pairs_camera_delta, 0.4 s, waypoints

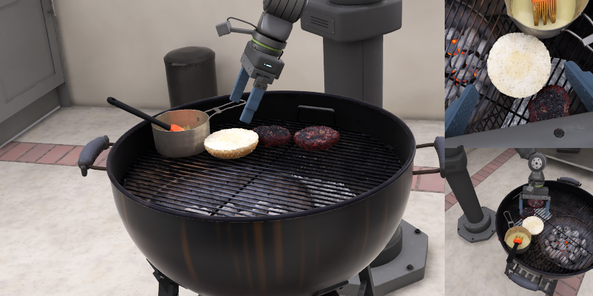R 38 -85 1394, -37 87 32, -15 -40 91, 110. Camera 1293, -9 -91 -41

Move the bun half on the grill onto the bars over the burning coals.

position x=-1 y=+4 z=-4 rotation rx=-0.9 ry=-2.4 rz=+0.0
